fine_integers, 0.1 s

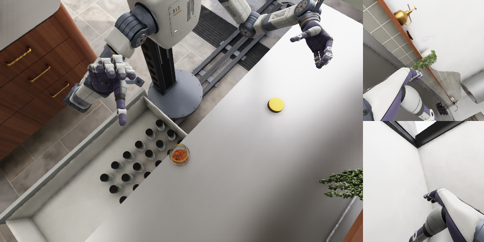R 413 -464 1396, 88 -38 28, -5 51 86, 96, tips 15 -12 123, 21 106 124, 4 106 125, -13 107 122, -28 104 102. L 609 83 1196, -4 -99 15, -100 4 1, 96, tips 15 12 123, 21 -106 124, 4 -106 125, -13 -107 122, -28 -104 102. Camera 623 -508 1750, -26 23 -94, 73 68 -4
41279,-46428,139643,8993,9515,5964,9600,1495,-1205,12306,2109,10568,12423,395,10635,12531,-1254,10672,12161,-2814,10439,10221,60884,8348,119562,10740,-11058,12430,9600,1501,1195,12310,2112,-10563,12425,396,-10616,12531,-1257,-10692,12153,-2815,-10436,10223

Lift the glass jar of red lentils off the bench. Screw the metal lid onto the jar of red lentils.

41663,-51966,133456,13337,10041,8304,9600,1492,-1200,12307,2112,10562,12425,393,10631,12533,-1256,10666,12164,-2815,10434,10224,60855,8355,119583,10734,-11051,12434,9600,1501,1195,12310,2112,-10563,12425,396,-10616,12531,-1257,-10692,12153,-2815,-10436,10223
